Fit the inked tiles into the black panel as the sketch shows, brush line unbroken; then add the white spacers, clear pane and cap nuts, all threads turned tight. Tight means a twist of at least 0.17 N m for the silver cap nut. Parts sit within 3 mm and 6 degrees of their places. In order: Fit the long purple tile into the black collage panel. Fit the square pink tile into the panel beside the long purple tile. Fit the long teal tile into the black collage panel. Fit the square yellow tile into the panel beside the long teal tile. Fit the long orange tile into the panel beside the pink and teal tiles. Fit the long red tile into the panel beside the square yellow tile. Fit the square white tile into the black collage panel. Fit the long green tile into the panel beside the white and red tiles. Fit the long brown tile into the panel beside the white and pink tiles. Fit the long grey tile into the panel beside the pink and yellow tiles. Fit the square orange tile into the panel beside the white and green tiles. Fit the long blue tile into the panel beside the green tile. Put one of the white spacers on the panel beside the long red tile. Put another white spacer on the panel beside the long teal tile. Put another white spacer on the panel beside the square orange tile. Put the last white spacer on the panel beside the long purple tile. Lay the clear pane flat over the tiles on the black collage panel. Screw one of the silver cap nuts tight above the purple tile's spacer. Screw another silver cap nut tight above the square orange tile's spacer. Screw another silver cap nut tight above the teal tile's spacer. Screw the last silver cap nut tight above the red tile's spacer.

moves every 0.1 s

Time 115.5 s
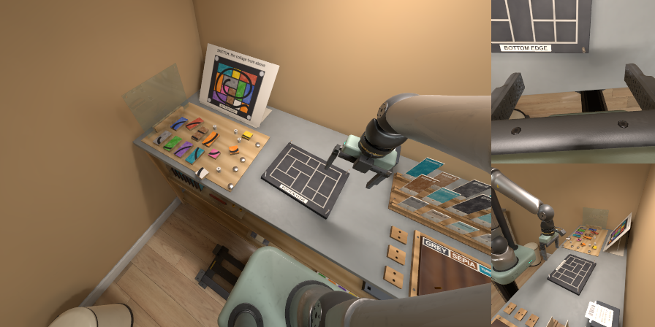C556 R575616317500600500585500447110e548516241

hold
B500503500
B500512500
B500524500
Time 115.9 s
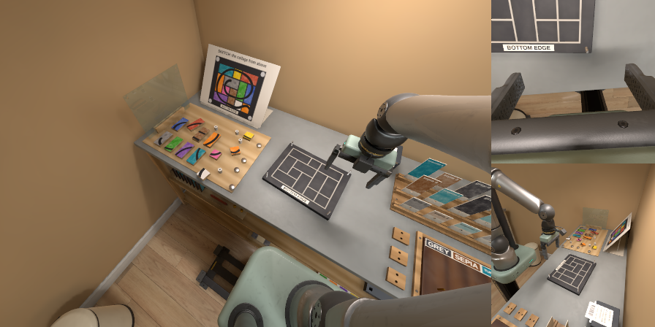C556 R575616317500600500585500447110e549516240

B500536500
B500545500
B499553500
B499559500
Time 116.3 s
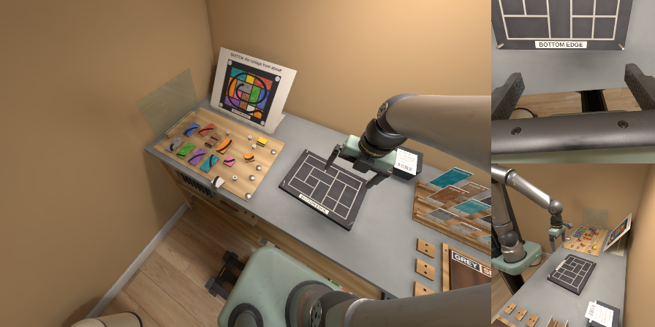C556 R575616317500600500585500447110e551516239

B500562500
B500563500
B500563500
B500560501
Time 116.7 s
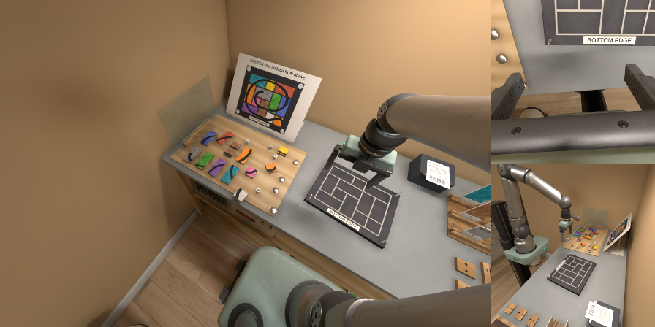C556 R575616317500600500585500447110e551516239

B500554501
B500546500
B499537500
B499526500
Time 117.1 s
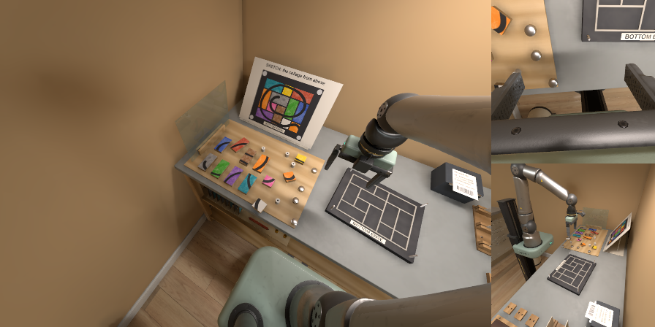C556 R575616317500600500585500447110e550516240

B501515500
hold
hold
hold
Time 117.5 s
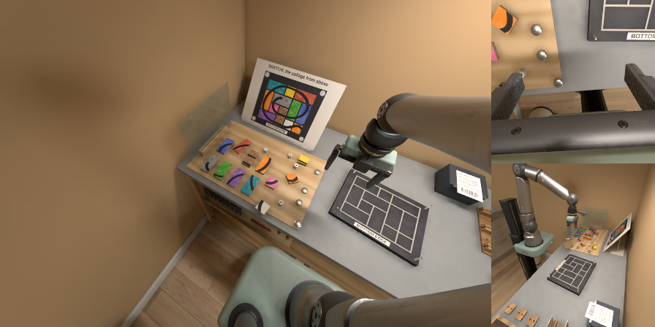C556 R575616317500600500585500447110e548516241

hold
hold
hold
hold
R492500507500500500460
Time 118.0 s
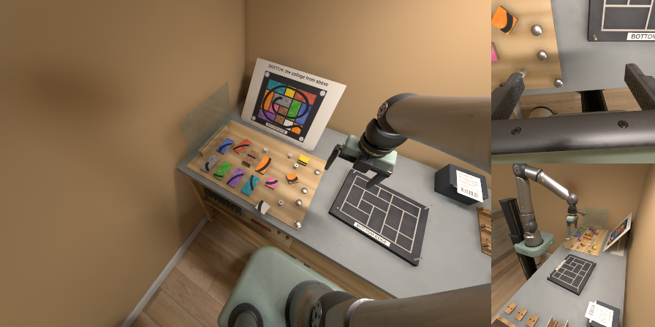C556 R575616317500600500585500447110e548516241

R482500516500500500460
R467500529500500500460
R452500539500500500479
R440500542
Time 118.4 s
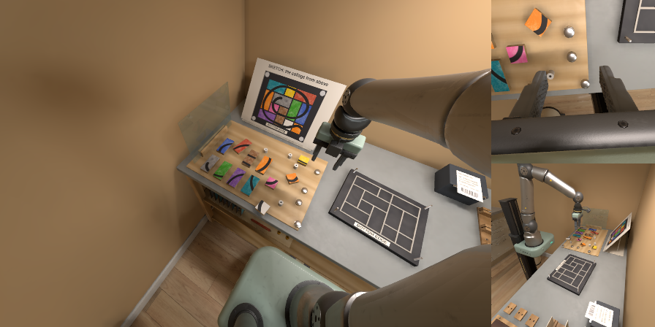C556 R558616331500600500585500447056e549517248

R434501540500499500500
R431502534
R430506528
R431518519
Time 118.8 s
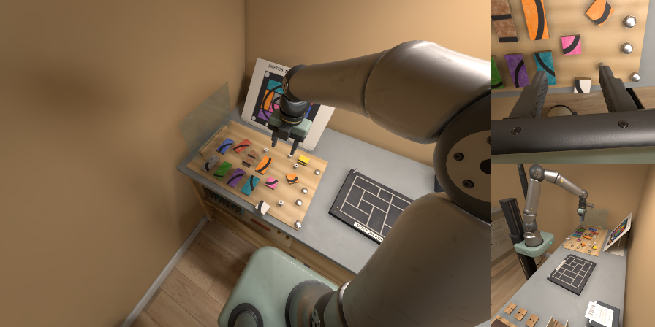C556 R527618345501600499585499448056e546521264

R433534512
R437550505
R441560500
R449563497
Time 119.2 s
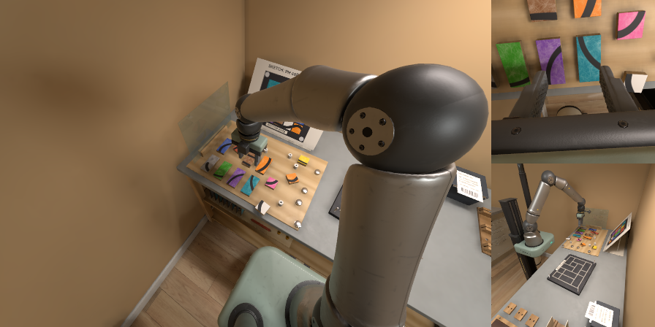C556 R500641347501600499585499448056e537529280

R459558496
R474543496
R488527498501499501500
R497513499
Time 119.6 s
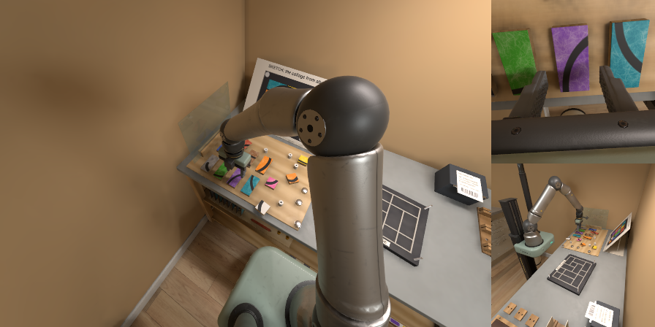C556 R490657346500600500586500448056e528537290

R500504500
R500500500
hold
R500501500
R500510500500501500500
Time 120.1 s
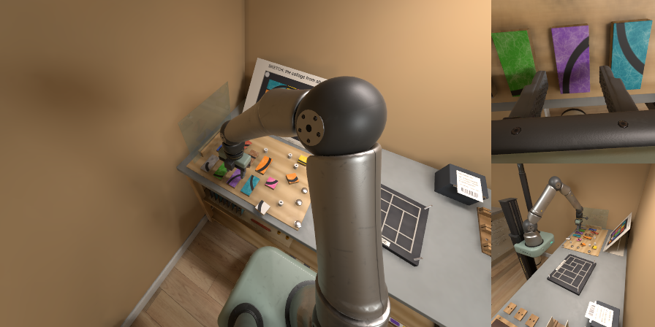C556 R490658346500600500586500448056e528538291

R500519501
R499521501500501500500
R499518500
R500512500
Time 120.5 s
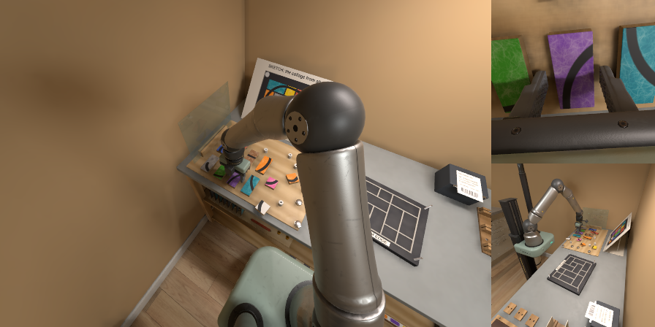C556 R490667346500600500585500447056e526542295

R501507500
hold
hold
R500500500500500500473
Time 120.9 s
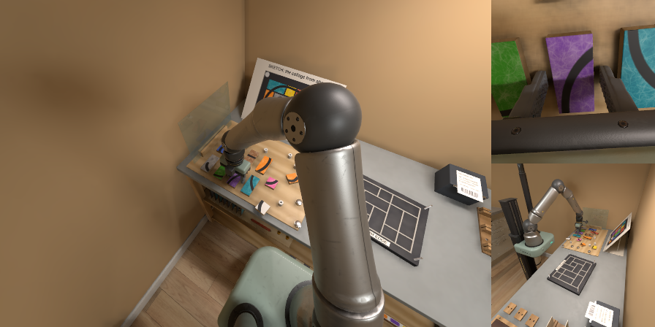C556 R490668346500600500585500447056e525542296

hold
hold
hold
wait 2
R500491500
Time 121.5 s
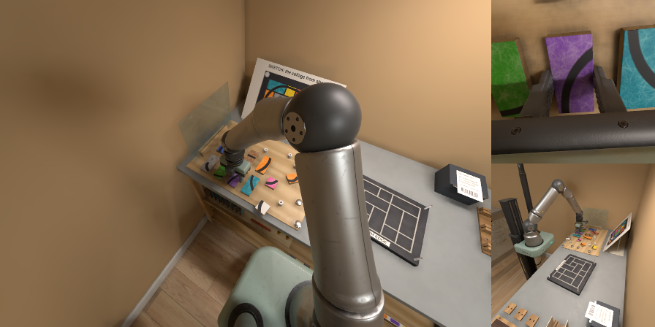C556 R490667346500600500585500447041e526542296

R501480500
R509470497500496500500
R520467493500492500500
R536477487500486500500
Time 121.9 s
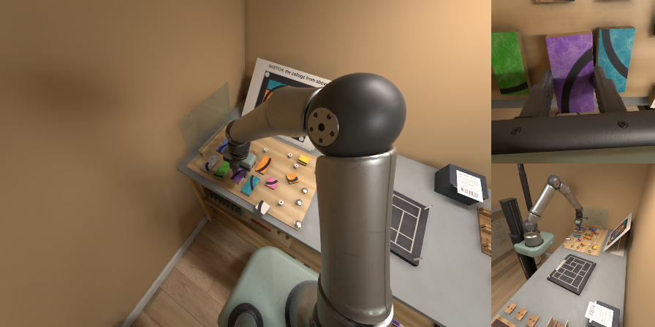C556 R496655344499600501589501455041e531535289

R550490483499481499500
R558497480499478500500
R561499479500477500500
R562500478500477500500
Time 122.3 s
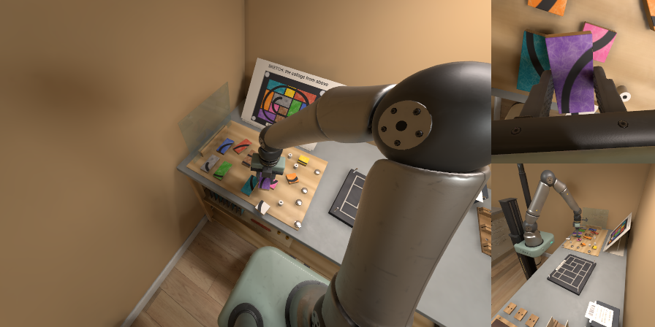C556 R522653335499600501599501487041e545528280

R562500478499477499500
R562500479499477499500
R561500479500477500500
R562500478500478500500
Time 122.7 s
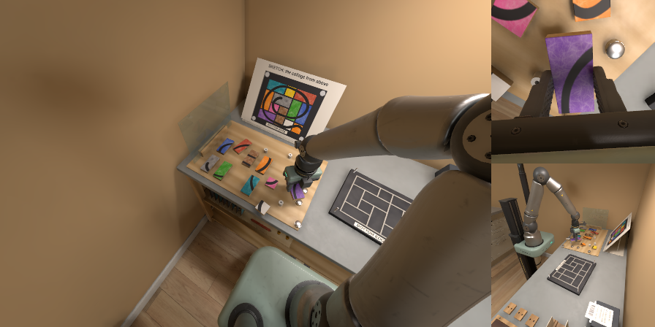C556 R549653325499600500598501522041e557524270

R562500479500478500500
R562500479500477499500
R562500479500476499500
R561500478500477500500
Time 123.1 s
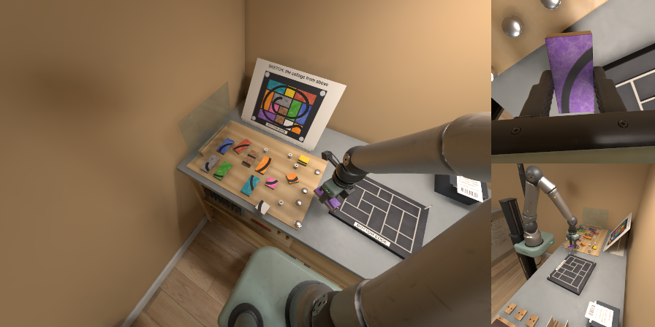C556 R577653315499600500584500555041e568523262

R560500479500477500500
R556502481500478499500
R548505483499481499500
R531510489499488499500
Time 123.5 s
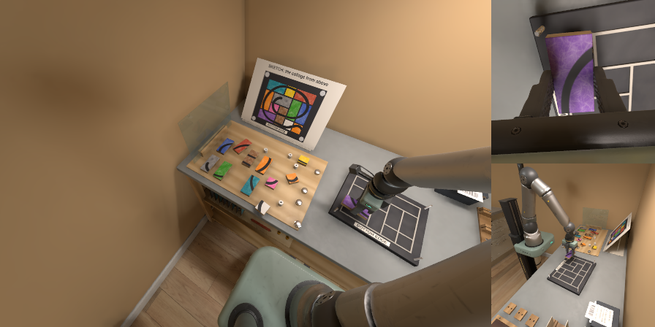C556 R600655307499600499564501577041e578525256

R516514495500494499500
R506510499500497500500
hold
hold
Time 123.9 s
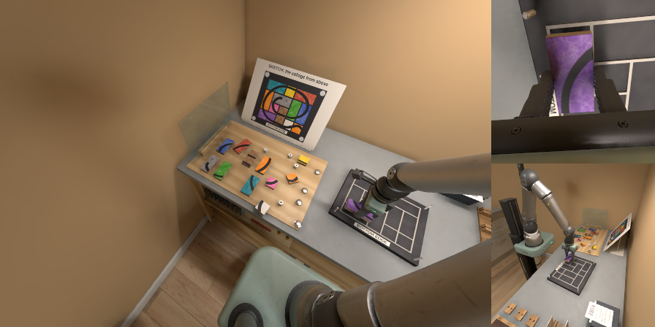C556 R602658306499600499561501579041e583527257

hold
R500507500
R500514500
R500514500
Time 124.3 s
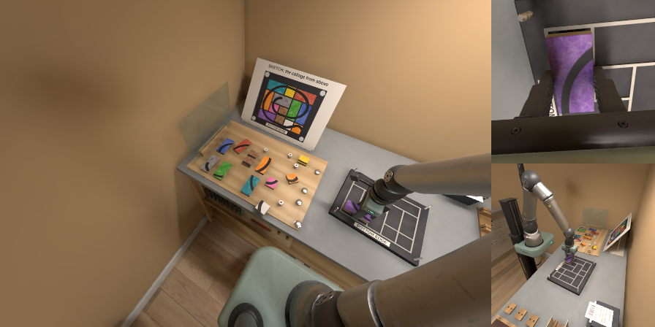C556 R602662306499600499561501579041e585528259

R500511500
R500507500501500499500
R500504500
R500502500500500500500
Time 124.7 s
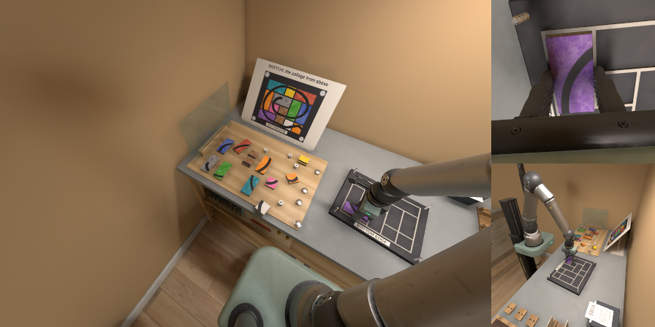C556 R602665306500600500561500579041e586529261

R500501500
hold
hold
R500500500500500500510
hold
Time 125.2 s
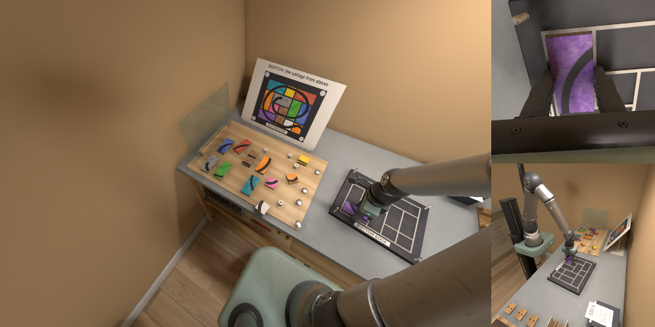C556 R602665306500600500561500579051e586530261

hold
hold
R500496500
R500488500
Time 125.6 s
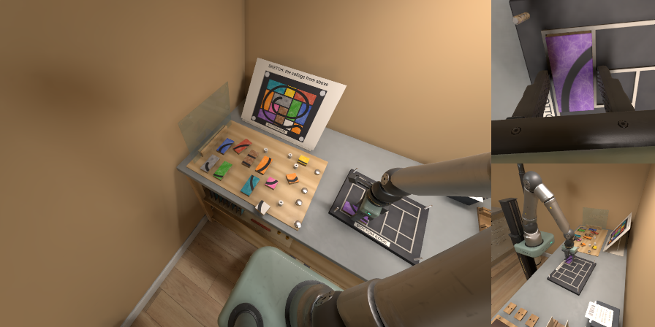C556 R602664306500600500561500579051e586529261

R496480501
R490473504500499500500
R478476509
R463487516500499500500
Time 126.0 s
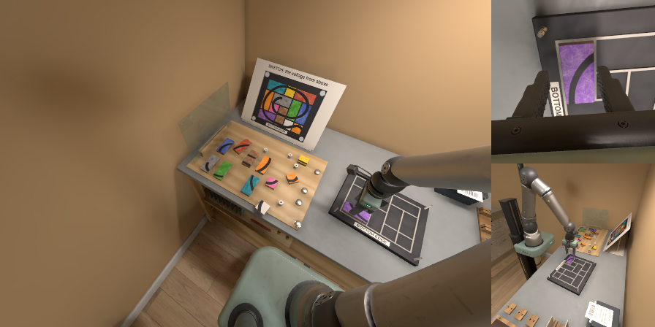C556 R595654310500600500560500580051e578524256

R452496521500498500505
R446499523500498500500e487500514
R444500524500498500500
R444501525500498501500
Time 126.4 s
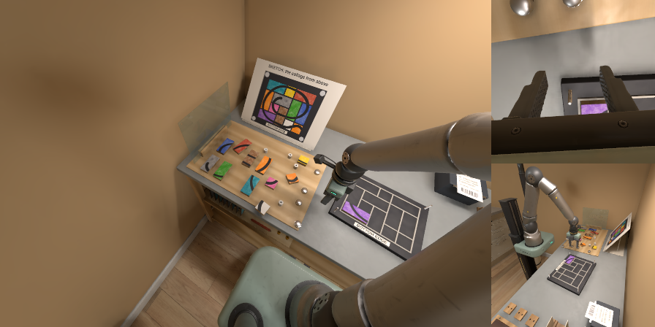C556 R571653320501600500558500582056e571524262

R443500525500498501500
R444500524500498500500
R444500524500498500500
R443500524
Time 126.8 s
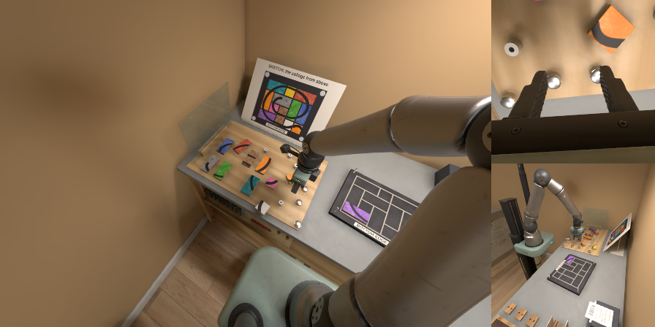C556 R546653331501600500555500583056e564526272

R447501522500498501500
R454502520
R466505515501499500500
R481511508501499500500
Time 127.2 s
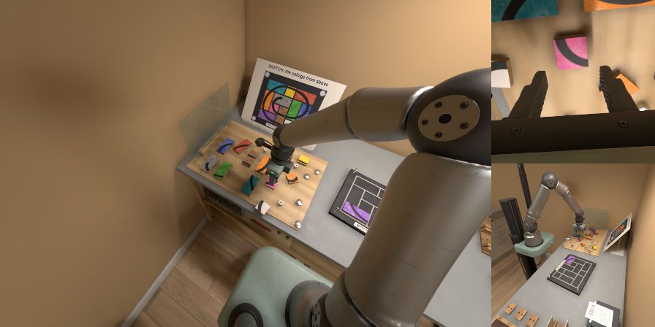C556 R528655338501600500553500585056e558530282

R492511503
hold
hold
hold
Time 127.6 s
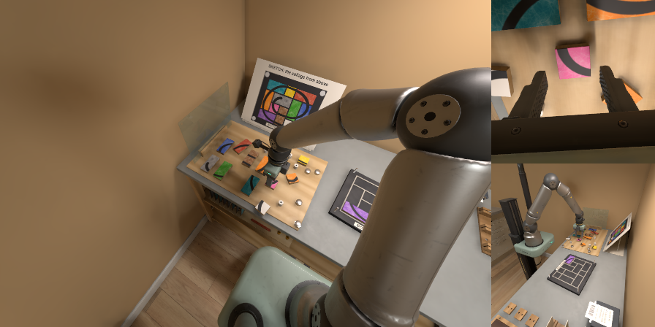C556 R527657339500600500553500585056e557532285

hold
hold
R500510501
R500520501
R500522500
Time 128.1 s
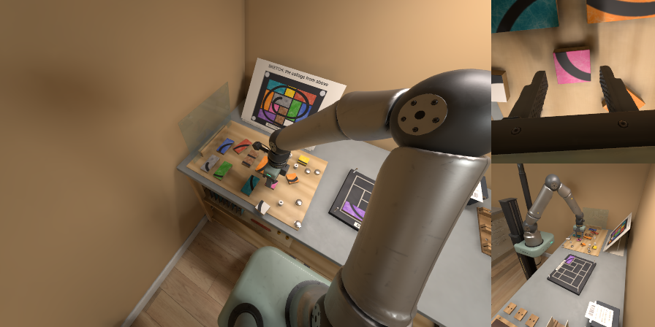C556 R527662339500600500553500585056e556534288

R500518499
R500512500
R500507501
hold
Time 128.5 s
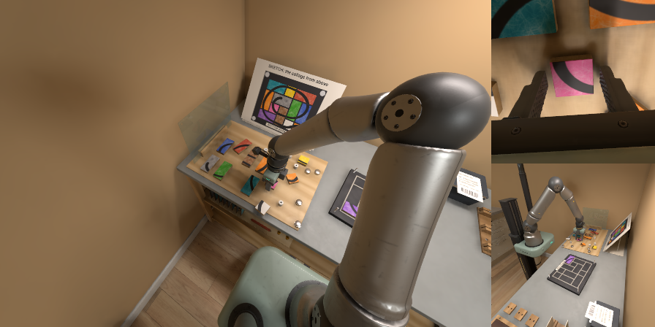C556 R527668339500600500553500585056e556537292

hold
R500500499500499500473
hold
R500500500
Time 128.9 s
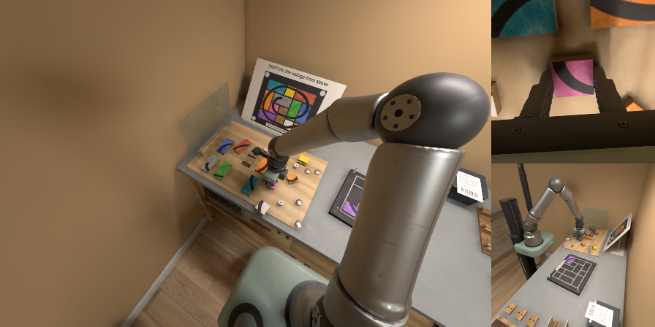C556 R527668339500600500552500585041e556537292

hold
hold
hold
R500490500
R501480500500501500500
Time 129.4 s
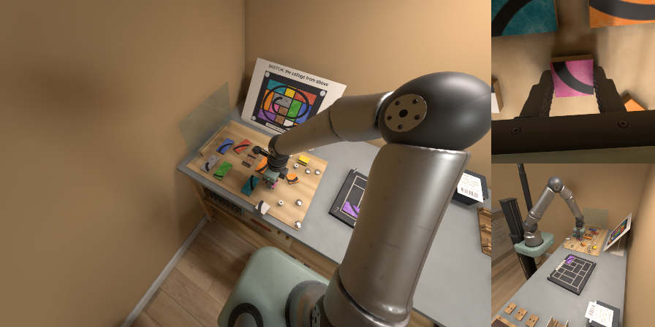C556 R527665339500600500553500585041e556536291

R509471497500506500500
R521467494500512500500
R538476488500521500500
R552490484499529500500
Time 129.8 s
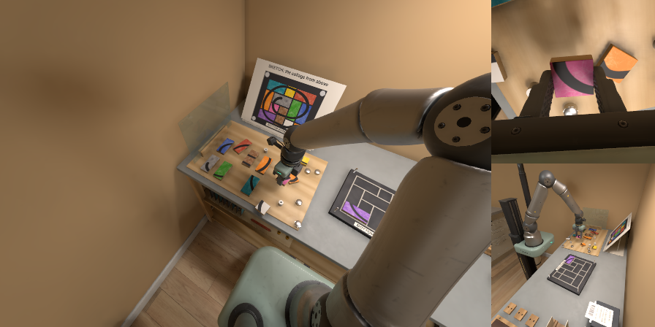C556 R540654335500600501572499569041e559529279

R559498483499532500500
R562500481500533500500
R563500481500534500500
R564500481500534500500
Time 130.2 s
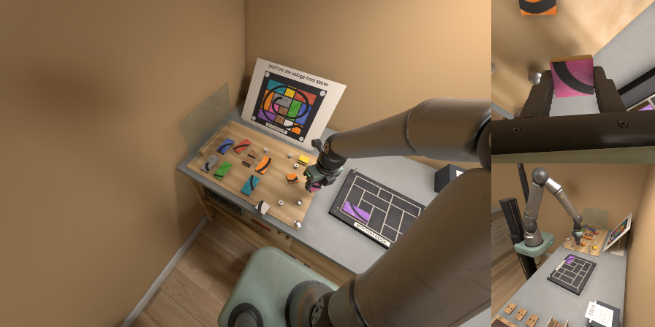C556 R567653327500600500597500524041e564525270

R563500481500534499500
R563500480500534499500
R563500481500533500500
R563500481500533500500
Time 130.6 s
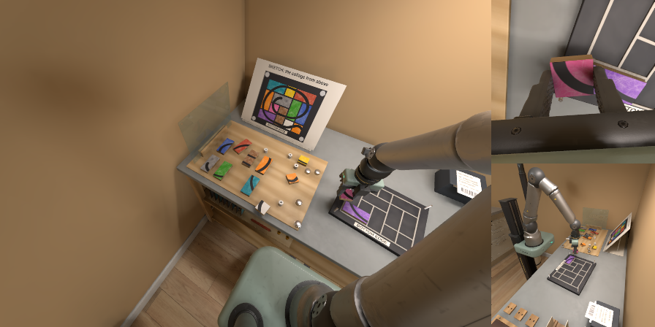C556 R595653318500600501596500473041e571525265

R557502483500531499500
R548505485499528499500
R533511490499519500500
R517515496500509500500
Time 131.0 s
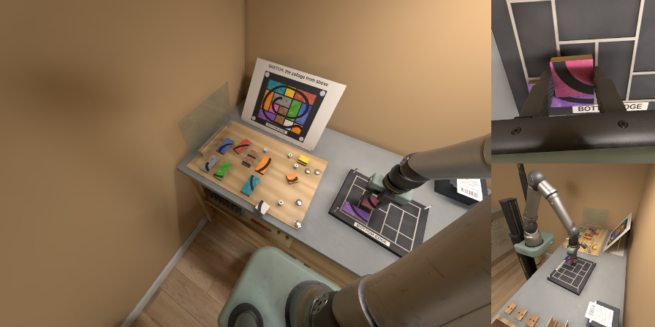C556 R613657313500600500581500441041e578528266

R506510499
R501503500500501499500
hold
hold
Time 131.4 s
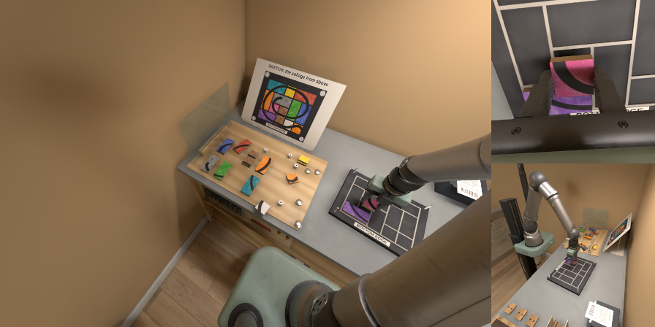C556 R614659312501600500579499439041e580529267

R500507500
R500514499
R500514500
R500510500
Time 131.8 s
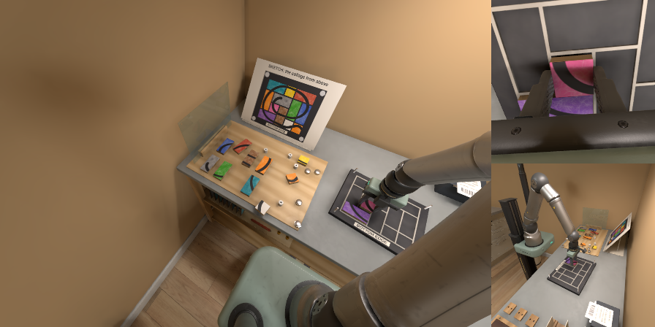C556 R614663312501600500579499439041e582531270

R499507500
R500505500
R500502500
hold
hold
